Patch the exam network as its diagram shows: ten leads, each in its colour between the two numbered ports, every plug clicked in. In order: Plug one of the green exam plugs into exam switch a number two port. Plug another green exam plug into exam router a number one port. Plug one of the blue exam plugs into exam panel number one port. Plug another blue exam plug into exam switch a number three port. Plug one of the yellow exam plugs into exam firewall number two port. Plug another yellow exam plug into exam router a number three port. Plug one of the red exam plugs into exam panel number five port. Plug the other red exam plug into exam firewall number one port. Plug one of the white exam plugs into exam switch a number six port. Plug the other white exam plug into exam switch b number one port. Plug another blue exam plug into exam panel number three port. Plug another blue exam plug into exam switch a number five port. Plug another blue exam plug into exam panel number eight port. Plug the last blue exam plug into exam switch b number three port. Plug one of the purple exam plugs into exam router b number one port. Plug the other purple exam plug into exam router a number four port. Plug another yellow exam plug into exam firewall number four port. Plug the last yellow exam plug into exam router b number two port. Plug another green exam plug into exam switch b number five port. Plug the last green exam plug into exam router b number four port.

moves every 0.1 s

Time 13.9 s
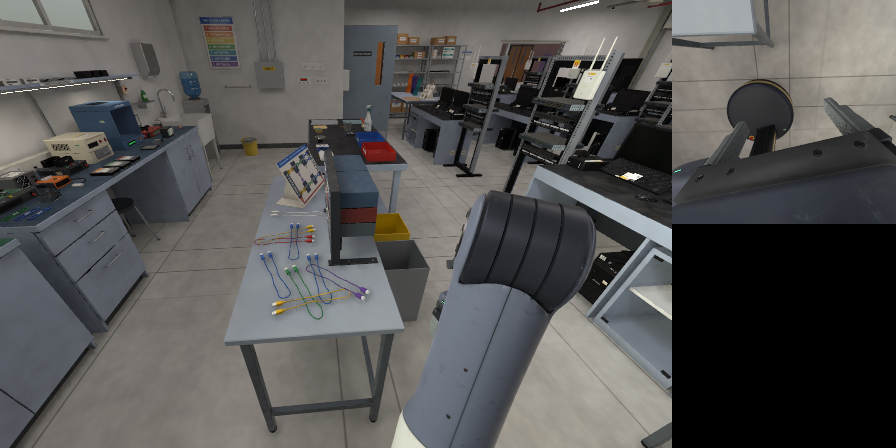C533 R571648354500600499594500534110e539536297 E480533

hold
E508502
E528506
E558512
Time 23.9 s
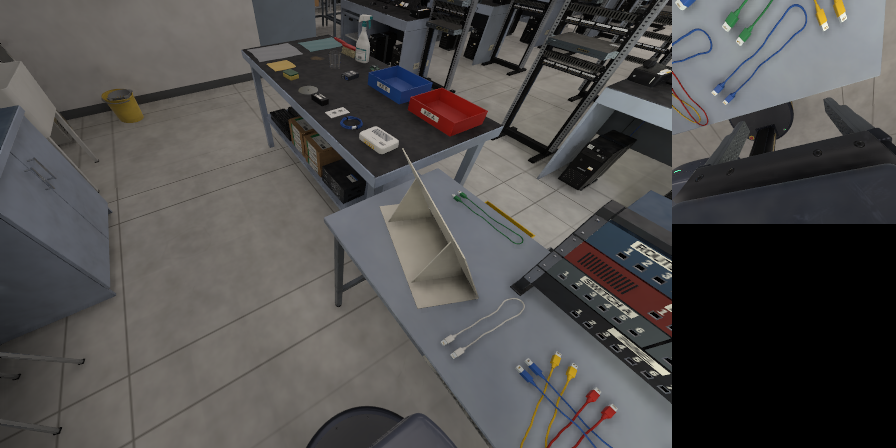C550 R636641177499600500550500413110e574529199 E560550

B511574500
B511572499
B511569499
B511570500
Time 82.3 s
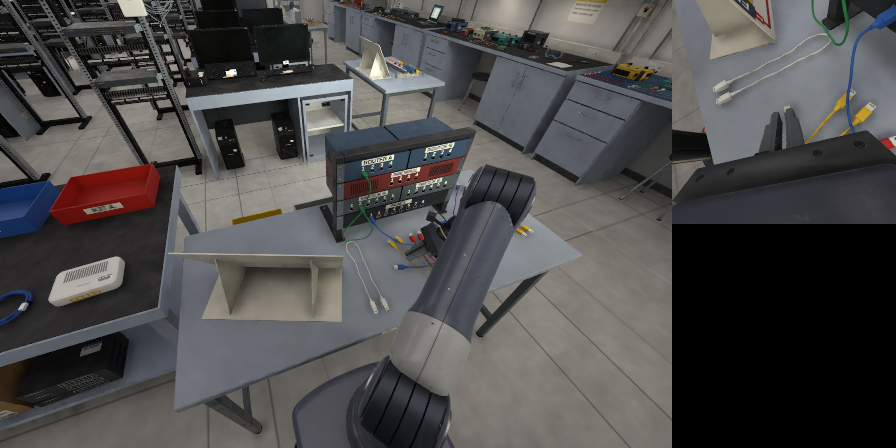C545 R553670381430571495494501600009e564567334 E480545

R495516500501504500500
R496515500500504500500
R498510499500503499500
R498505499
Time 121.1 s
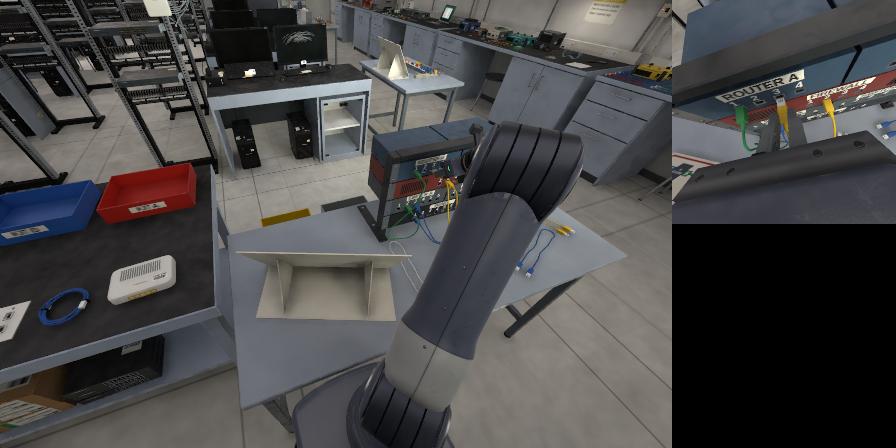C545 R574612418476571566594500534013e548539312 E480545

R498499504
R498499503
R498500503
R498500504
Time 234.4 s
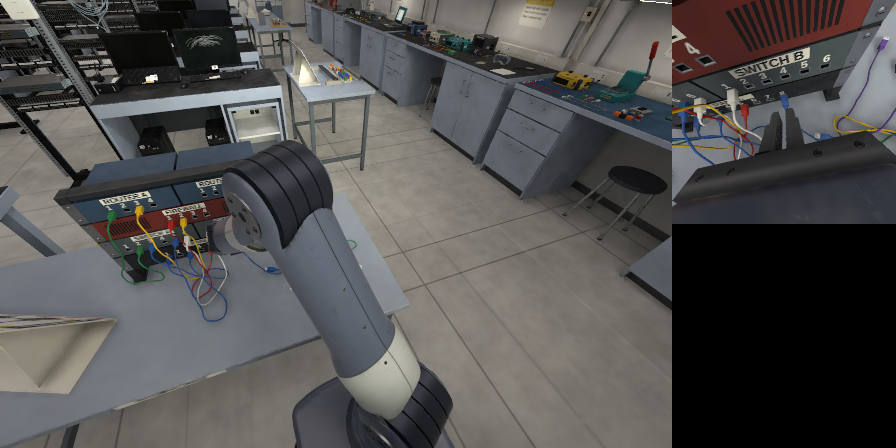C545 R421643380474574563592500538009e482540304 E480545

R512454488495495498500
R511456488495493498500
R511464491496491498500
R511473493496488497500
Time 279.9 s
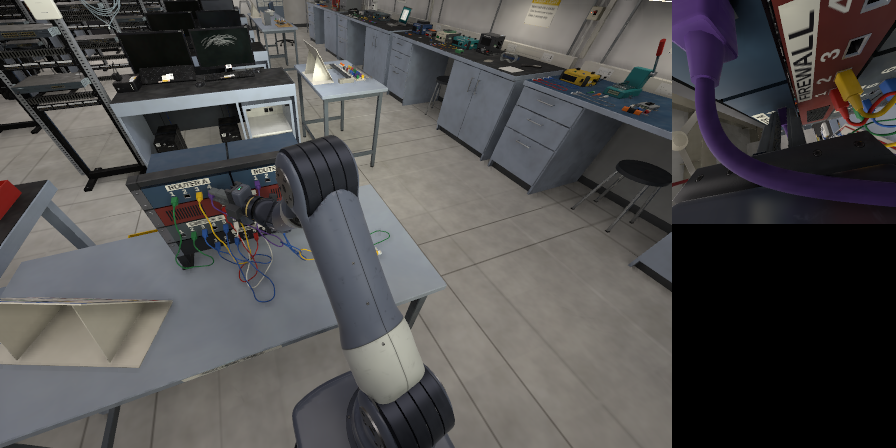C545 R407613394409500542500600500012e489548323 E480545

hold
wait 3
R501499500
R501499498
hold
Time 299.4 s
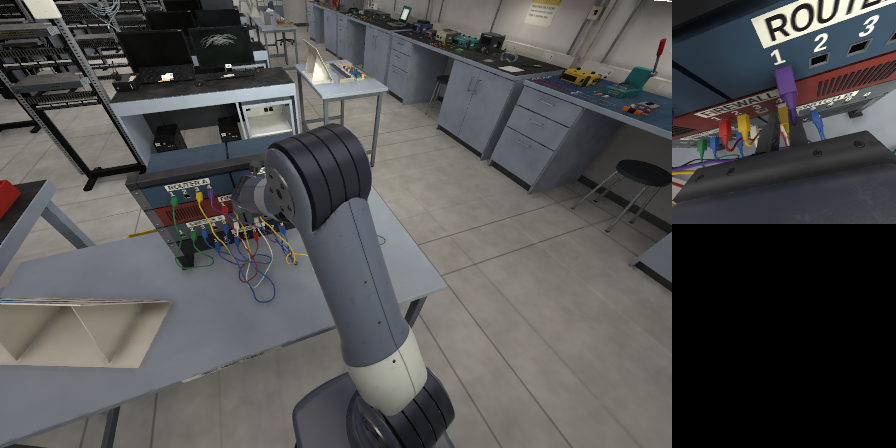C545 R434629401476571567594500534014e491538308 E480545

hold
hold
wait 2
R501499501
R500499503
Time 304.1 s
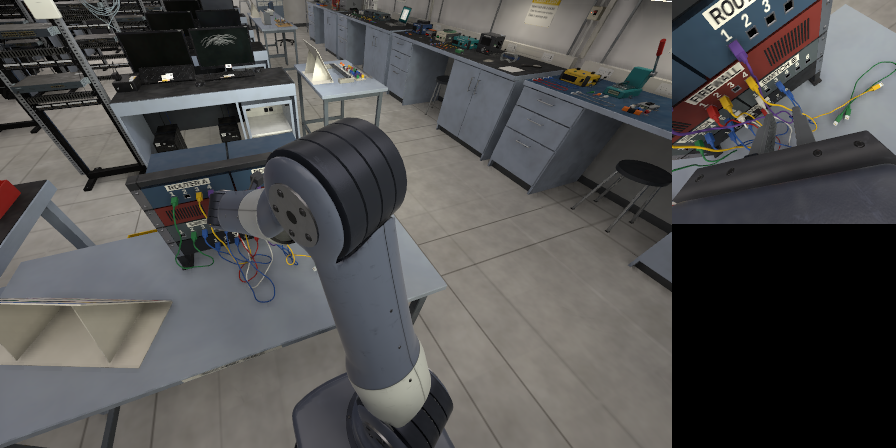C545 R447623380504572569600500493026e496530293 E480545

R530517504500518500500
R534519509500518500500
R535519511500517500500
R534521511500517500500
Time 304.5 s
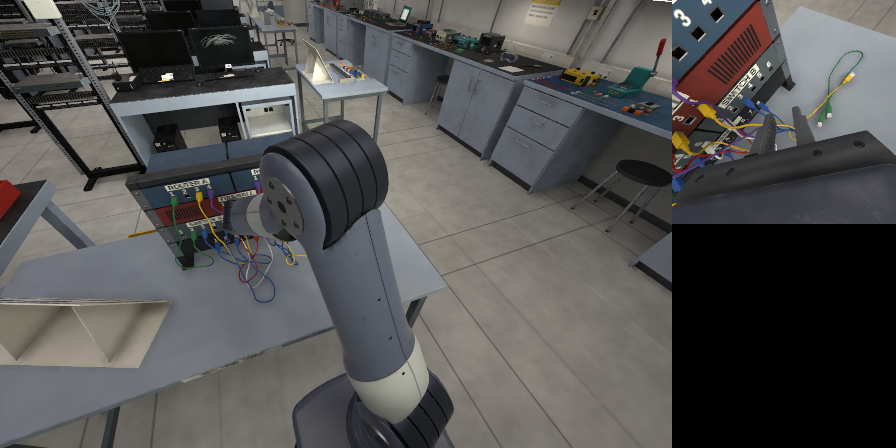C545 R461631384522572565594500467026e493533298 E480545

R534521511500517499500
R535521511500518499500
R534520510500518500500
R534520510501517500500
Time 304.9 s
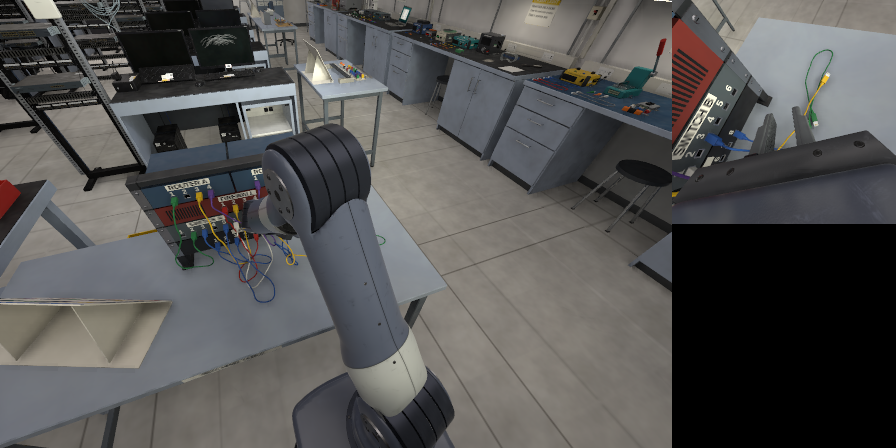C545 R476641389540572557582500443026e491538307 E480545

R534520510501517500500
R534520510500517500500
R533520509500518500500
R533520509500518500500
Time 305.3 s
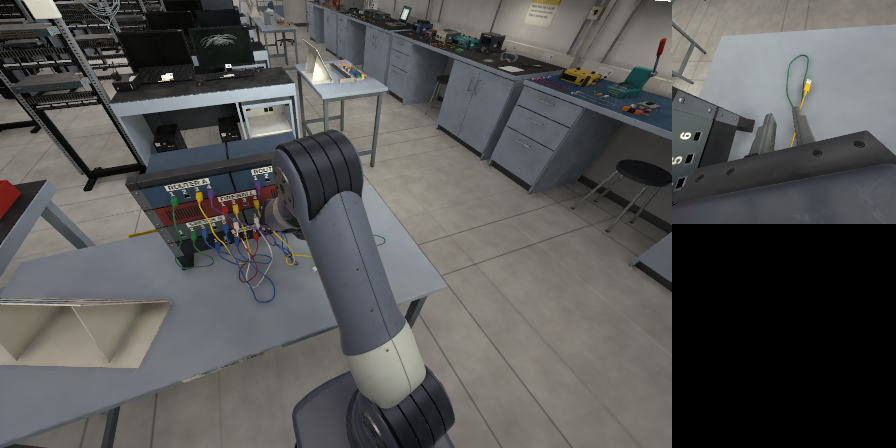C545 R490650393554572545564500423026e490544318 E480545

R534520510500518499500
R533520509500517499500
R532521509501517500500
R530520508501517500500
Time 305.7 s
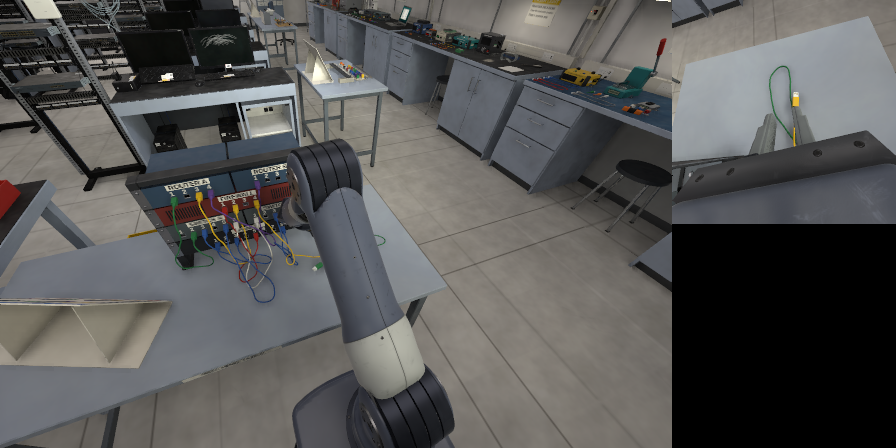C545 R504659397564571529542500409026e492552329 E480545

R526519508500516500500
R519517506500514499500
R512514504501511499500
R505510502501507500500
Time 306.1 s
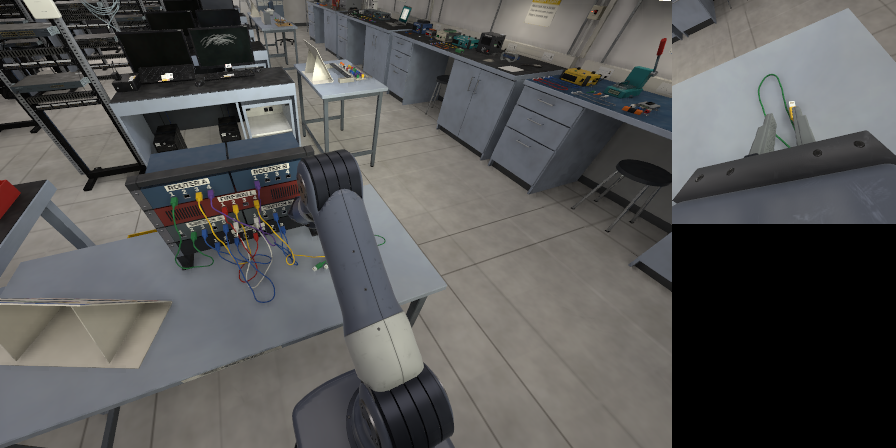C545 R511666400569570517523500403026e493561337 E480545

R502505501500503500500
hold
R501500499500500500500
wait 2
R501501499
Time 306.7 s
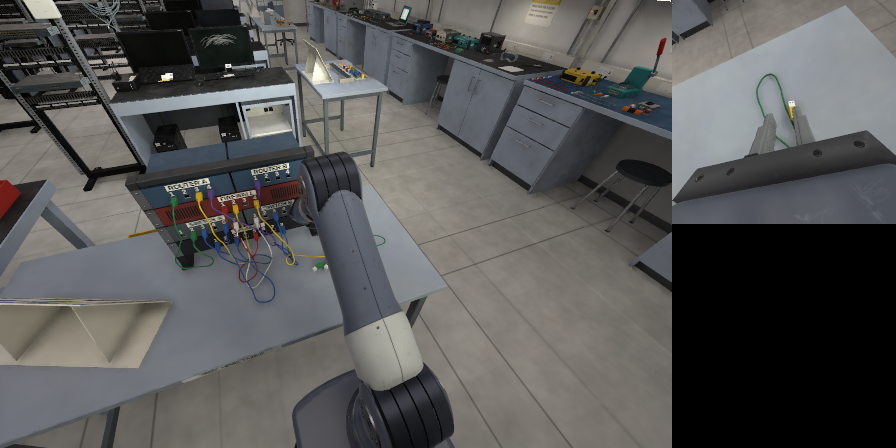C545 R511667400569570515522500402026e493563339 E480545

R503504498500501501500
R505509497500502502500
R507512497499502503500
R508514496499502504500
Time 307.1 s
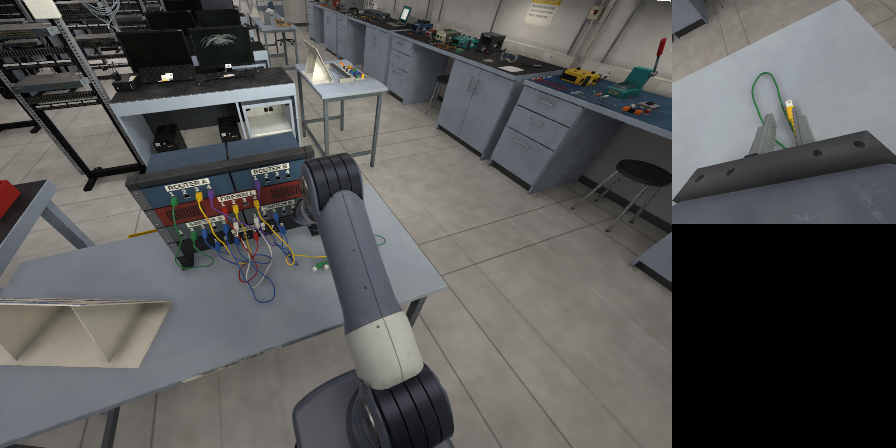C545 R513671399568572513520500402026e494564340 E480545

R507513496
R506510497500501502500
R503506498500501502500
R502502498
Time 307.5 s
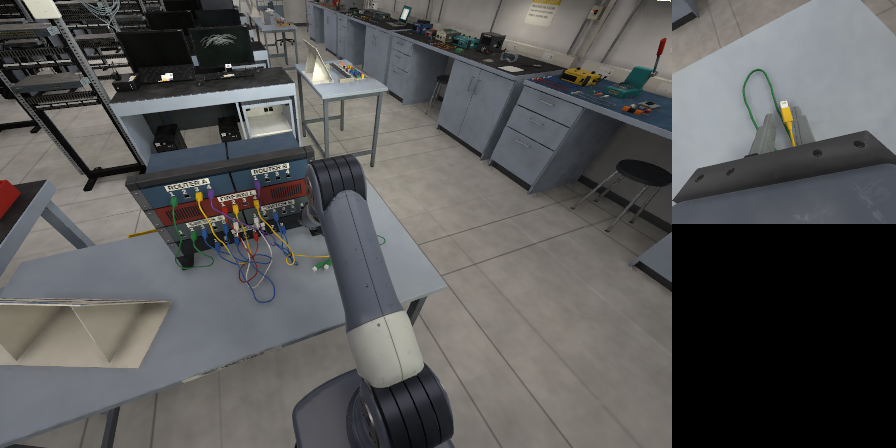C545 R515676398565575512518500402026e496566342 E480545

R501500499
hold
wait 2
R501501499
R502503499
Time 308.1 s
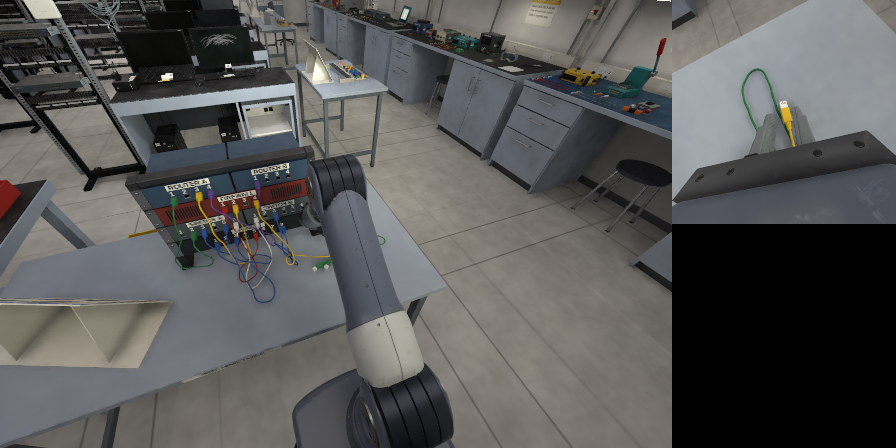C545 R515676398565575512518500402026e496566342 E480545

R503504499
R503504500500499499500
R502504500
R502505499
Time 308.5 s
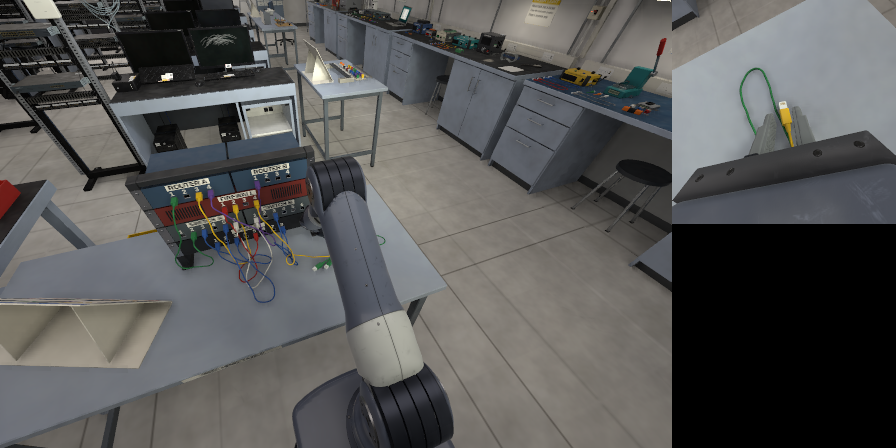C545 R516678398566574512518500402026e496567343 E480545

R502505499
R502505499
R501505500
R501504500
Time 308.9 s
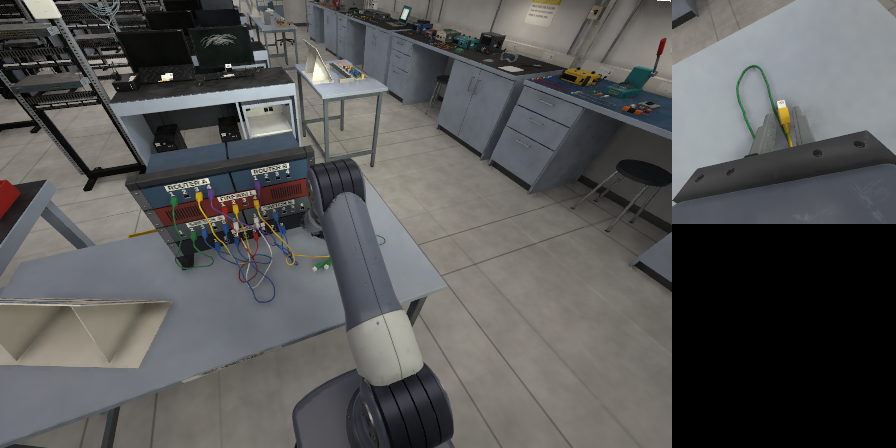C545 R517681398566574512518500402026e496569344 E480545

R501503499
hold
R501500499
R501499500500500500474
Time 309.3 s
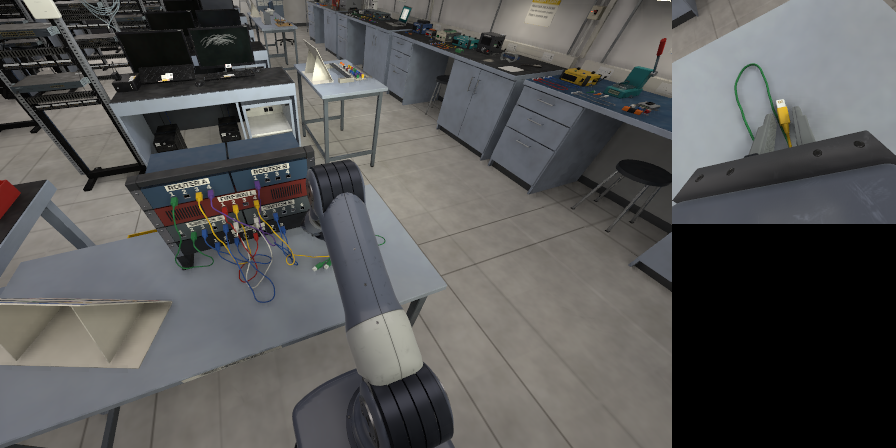C545 R517682398566574512518500402026e495570344 E480545

hold
hold
hold
hold
hold
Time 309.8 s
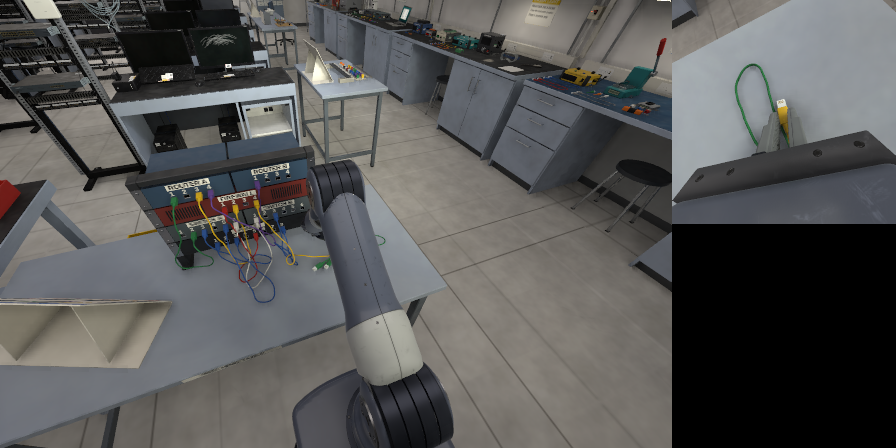C545 R517682398566574512518500402013e496570344 E480545

R500496499
R500491499
R499484499501498500500
R497478499501496500500
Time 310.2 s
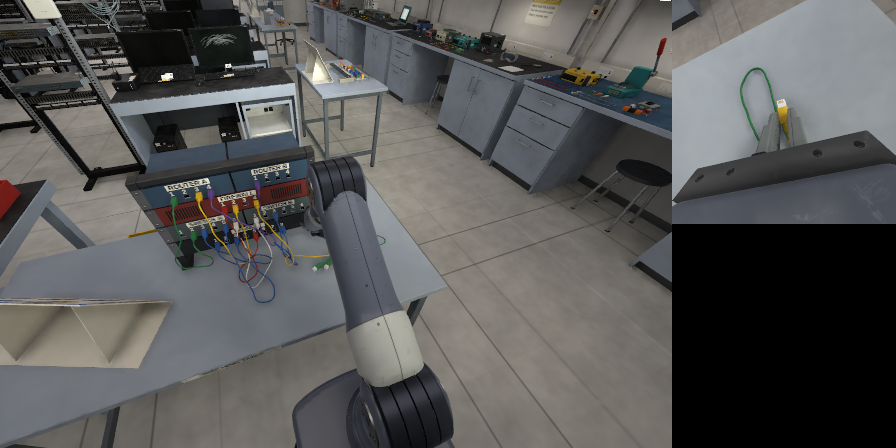C545 R516677398566574514520500402013e496567343 E480545

R492473499500493499500
R487471500500489499500
R482472499500486499500
R480472499501483499500
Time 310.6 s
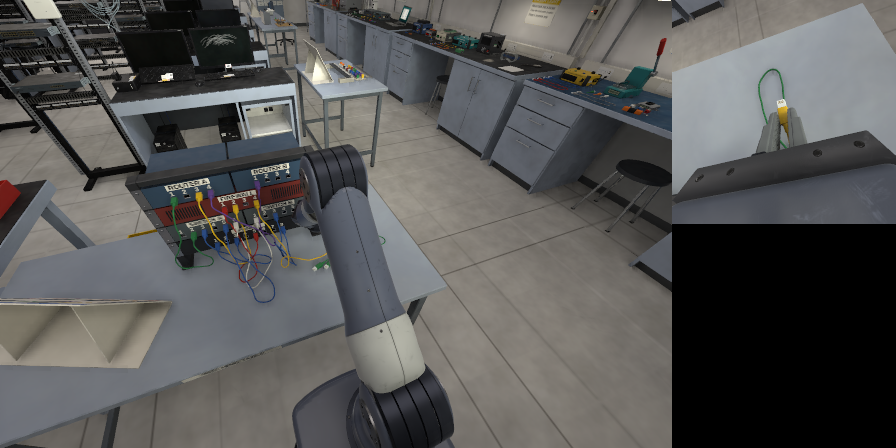C545 R510665398563573526538500407013e495558335 E480545

R478472499501482499500
R479472500500483500500
R478472500500482499500
R478472499501482499500
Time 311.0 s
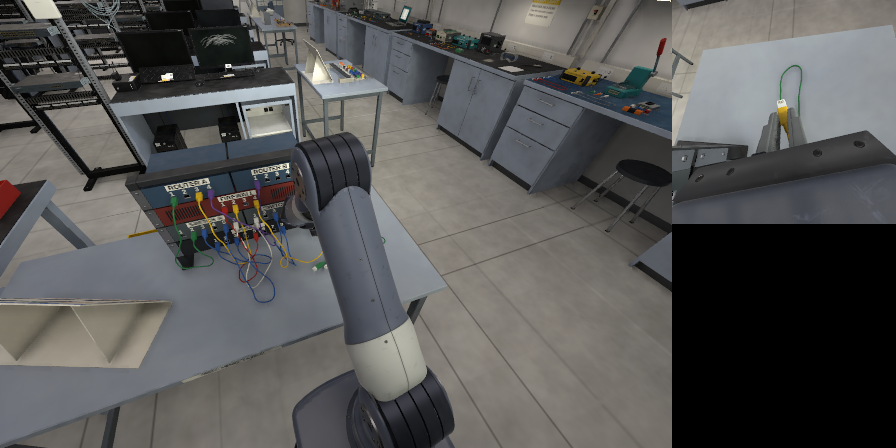C545 R500653399555572543562500421013e494548325 E480545

R478472499501482499500
R478473499501482500500
R478473499501483500500
R477471499501482500500
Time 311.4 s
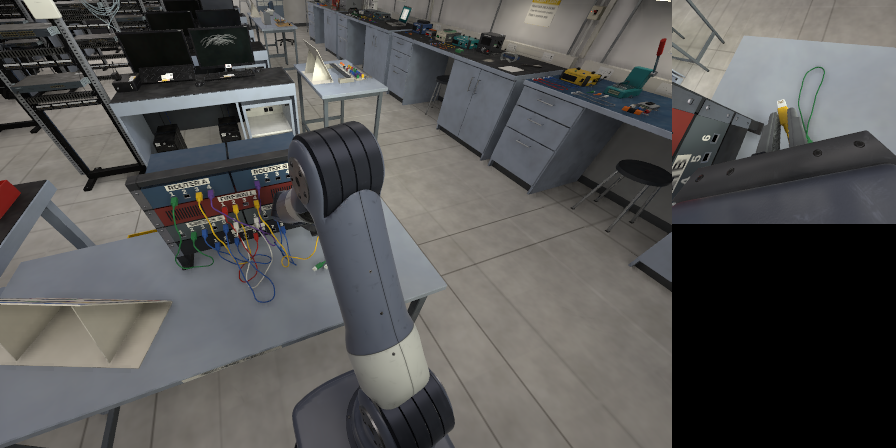C545 R490641398542571557580501440013e496540315 E480545

R478472499501482499500
R477472498501482499500
R477474497501482500500
R478474497501482500500
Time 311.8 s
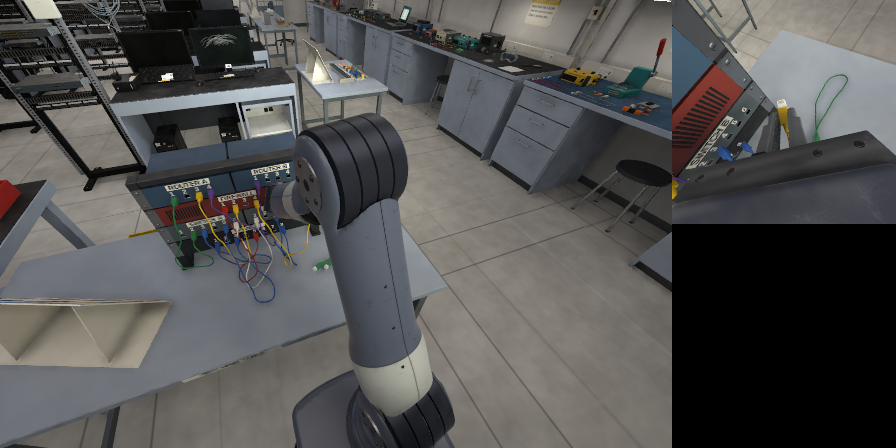C545 R480629398525570567593500464013e499534305 E480545

R479475497500482500500
R479475496500482500500
R479476496501482500500
R478476495501482500500
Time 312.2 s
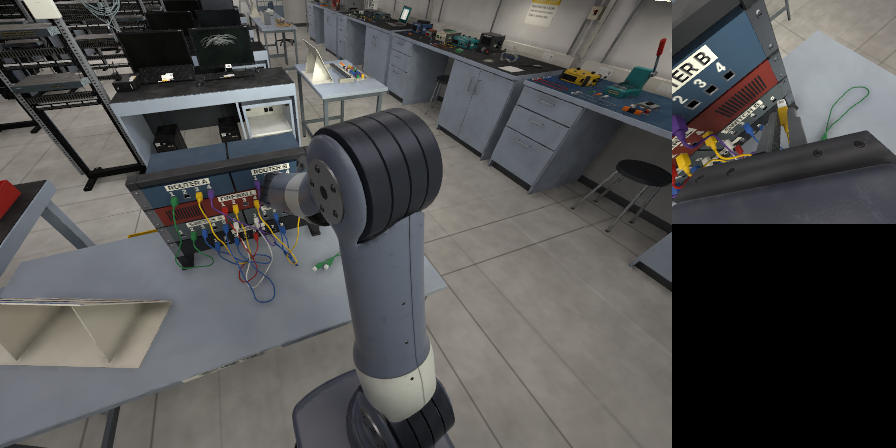C545 R470619396507569572600500491013e504530297 E480545

R477477494501482500500
R477478493501482500500
R475480491502482501500
R474482491502483501500
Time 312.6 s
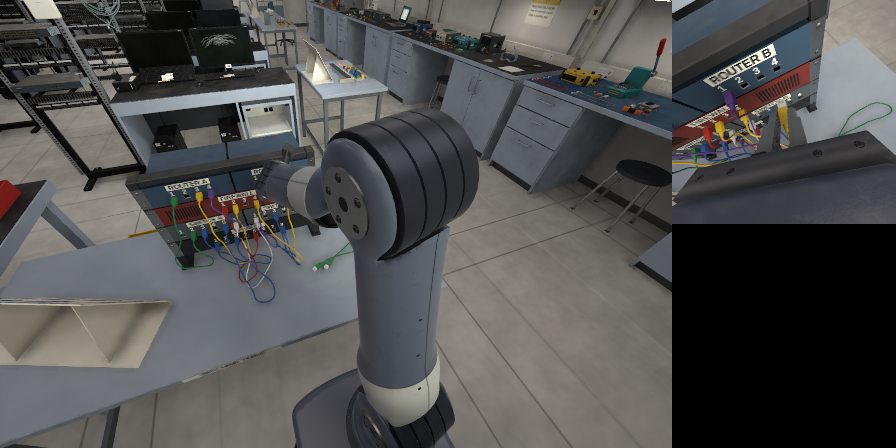C545 R459610393487568572598500518013e507527291 E480545

R475487493502485501500
R478492498502488501500
R483499506501492500500
R487505513500495500500
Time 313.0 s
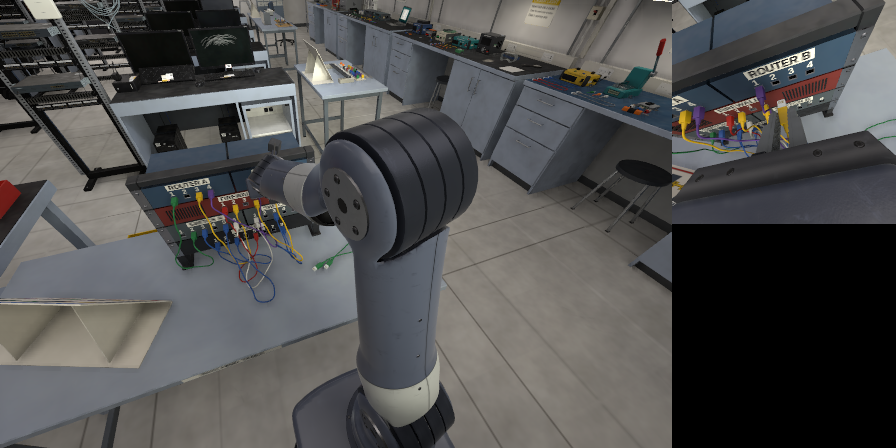C545 R450608393475566571594500533013e507527291 E480545

R491509517
R494509517
R496506512
R498504508
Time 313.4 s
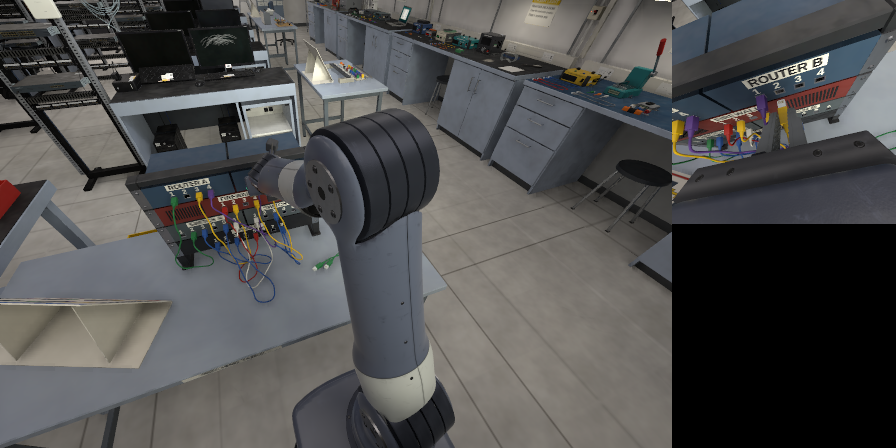C545 R447611400474566570594500534013e503530297 E480545

hold
hold
hold
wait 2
R501499501
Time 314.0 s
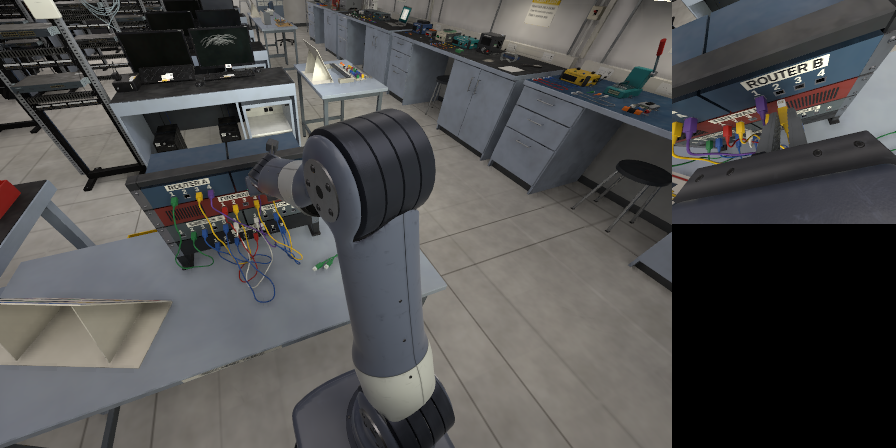C545 R447612400474566570594500534013e503530298 E480545

R500499503
R499500504
R499500505
R500499505
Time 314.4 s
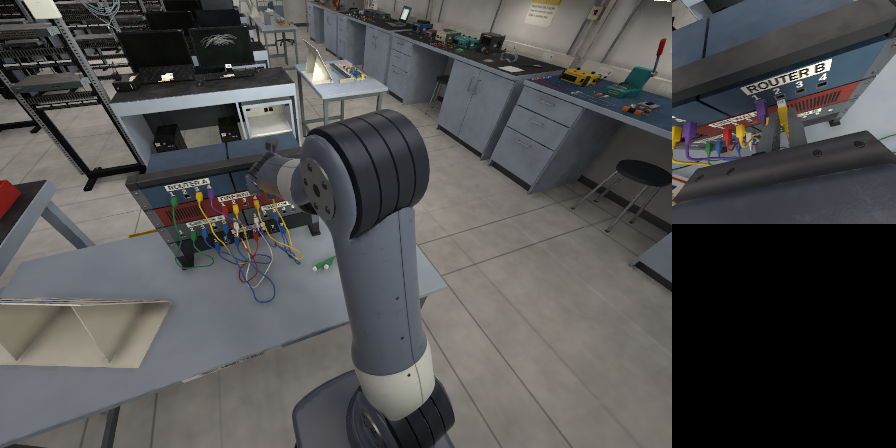C545 R446612402474566570594500534013e502531300 E480545

R500499504
R499499504
R499499504
R499499504
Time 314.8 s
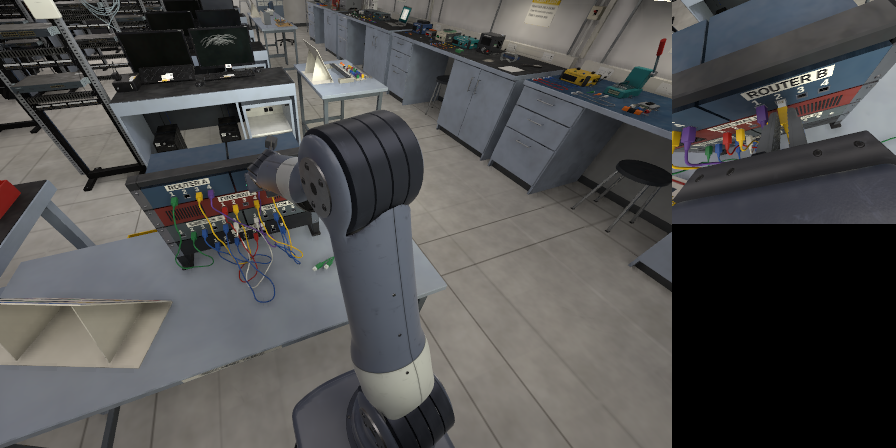C545 R446612404474567570594500534013e501532301 E480545

R499499504
R499499505501500500500
R499499505
R499499506
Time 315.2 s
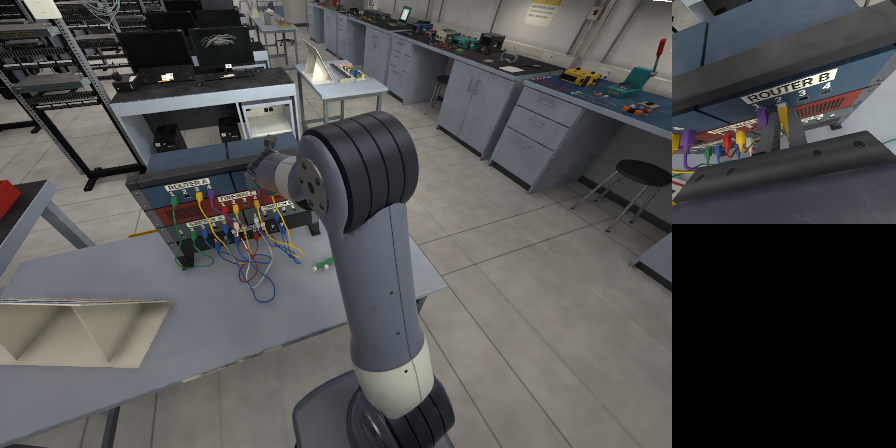C545 R445612406475567570594500534013e500532302 E480545

R499499507
R499499508
R498499509
R498499509
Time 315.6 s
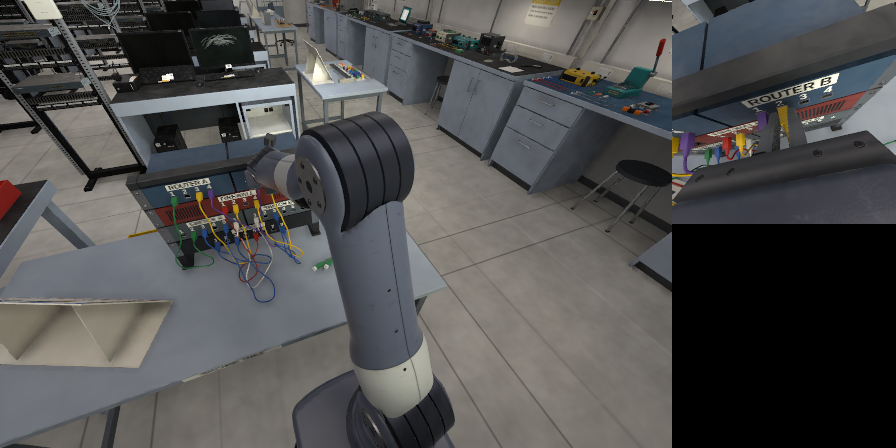C545 R444612407475567570594500534013e500533304 E480545

R498499509
R501500501501500501500
hold
hold
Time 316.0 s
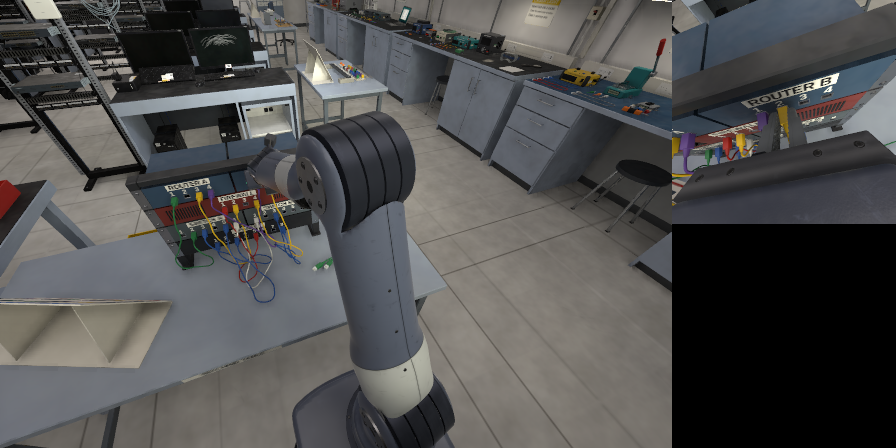C545 R444612407474567570594501534013e500533303 E480545

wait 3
R501499500501500500500
R502499499
R502499498
hold
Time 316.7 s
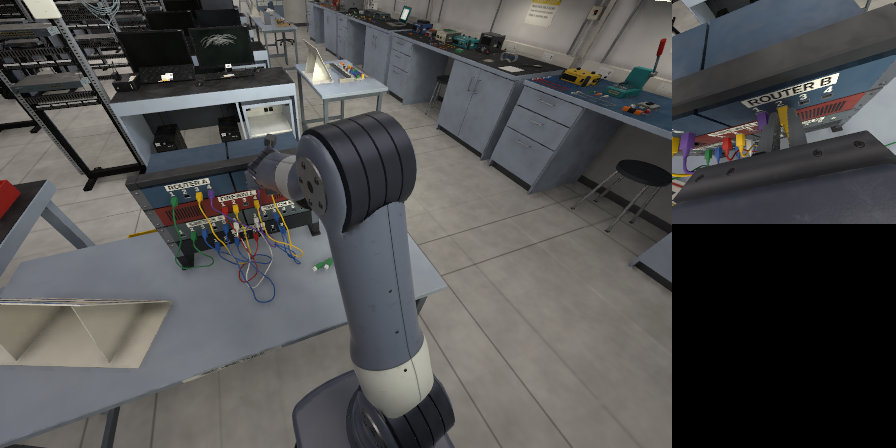C545 R445612407474566570594500535013e500532303 E480545

hold
hold
hold
R502499498500500500514
R502499498500500500508
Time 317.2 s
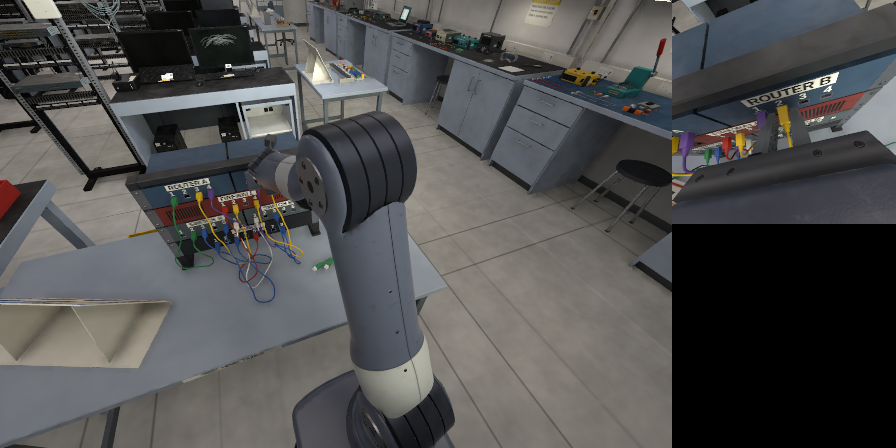C545 R445612406474566570594500535023e500532303 E480545

hold
hold
R501498498
R502496496
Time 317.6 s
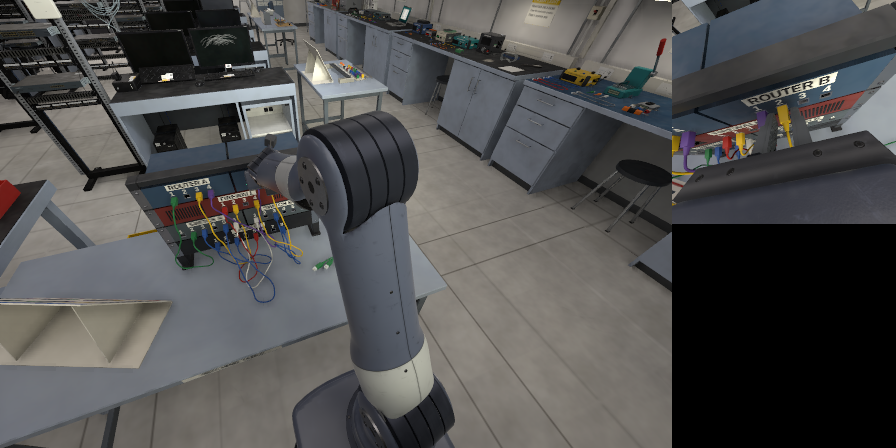C545 R445611406474566570594500535021e501532302 E480545

R504493492500500500505
R505489487
R505485483
R504484481499498500500
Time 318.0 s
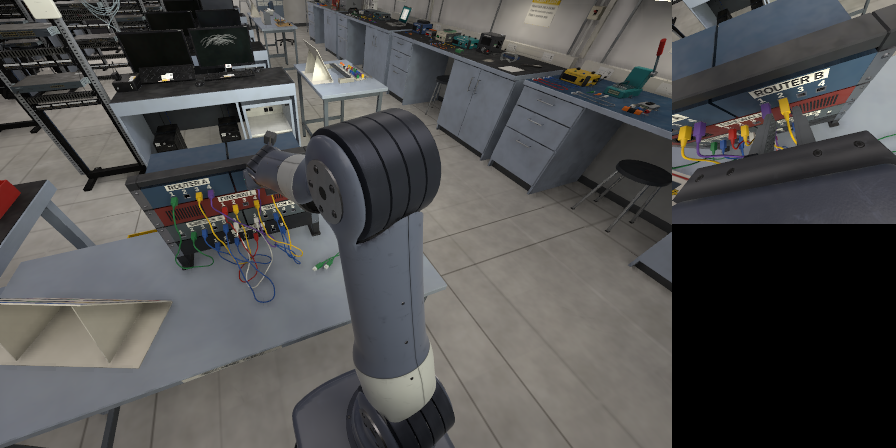C545 R446607400474566570594500535026e503530297 E480545

R500485483499494500483
R494487486498490499500
R488490490498487498500
R483491492497484498500
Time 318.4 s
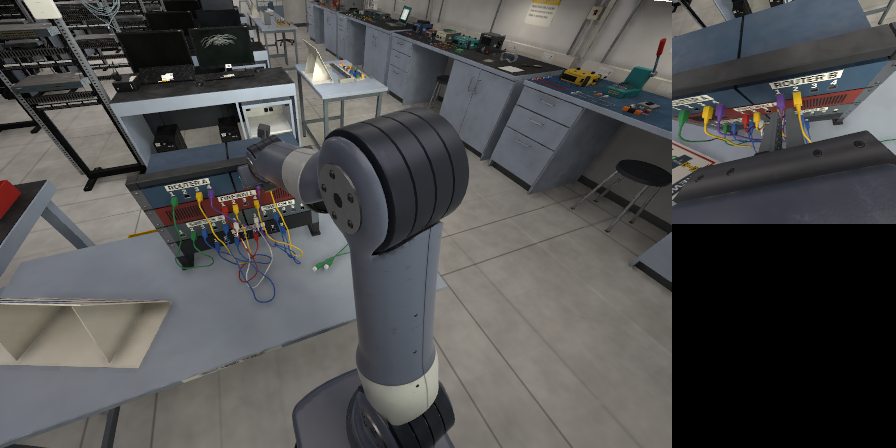C545 R443602395464569563587500550009e506528293 E480545

R481492492497482499500
R481493492497481499500
R482493492498481498500
R484495492498481498500
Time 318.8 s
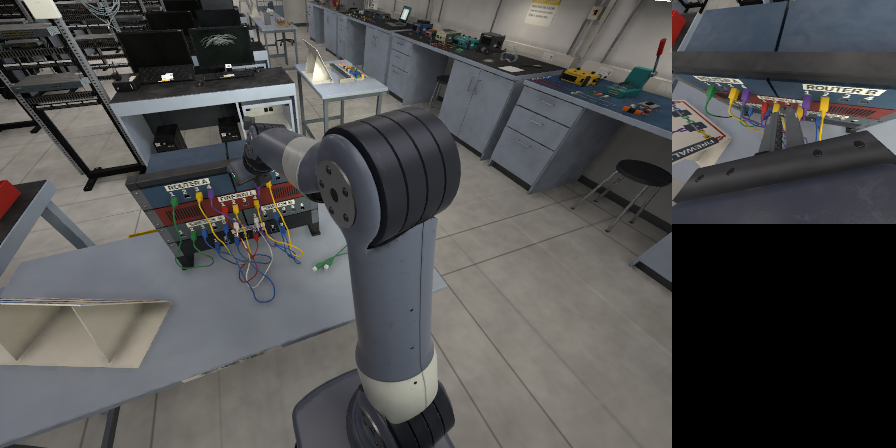C545 R434599391450572548570500572009e506528295 E480545

R491499492498482498500
R499505492499482498500
R507510492500481499500
R515516492500481499500
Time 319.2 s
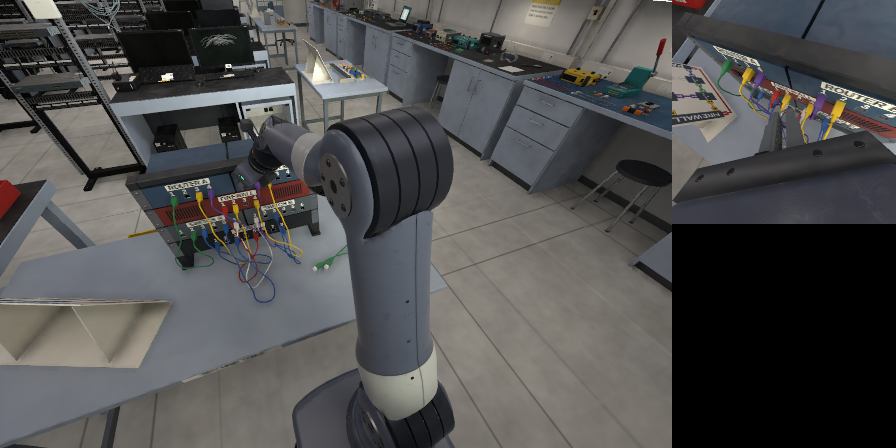C545 R435602388441574532547500588009e506529298 E480545

R520519492500481499500
R521519491500481499500
R521520491500481499500
R521520491500481499500
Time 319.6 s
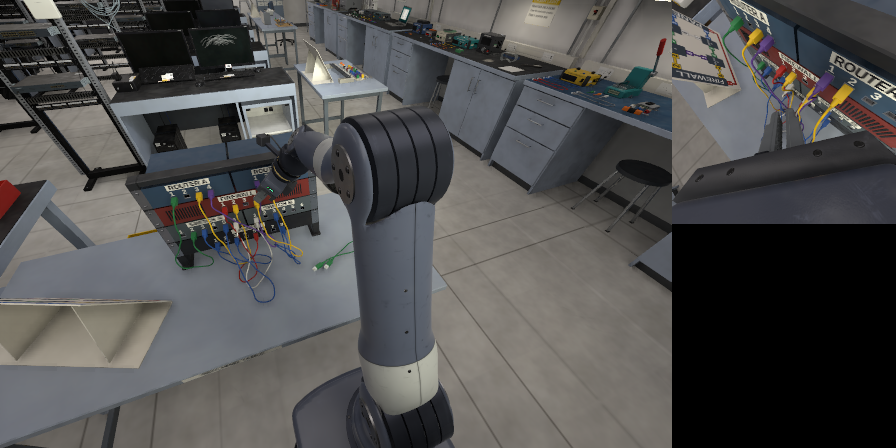C545 R443611384435575514521500598009e508531303 E480545

R521520491499481499500
R522519491500481500500
R522520491500481500500
R522520491500482499500
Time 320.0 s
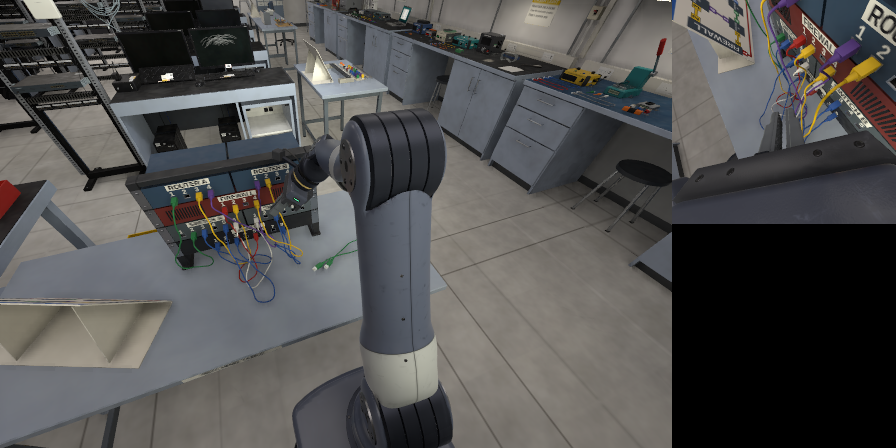C545 R452619380434575495492500600009e510534311 E480545

R522522494500482499500
R523527495500481500500
R523532499500481500500
R524537502499481501500
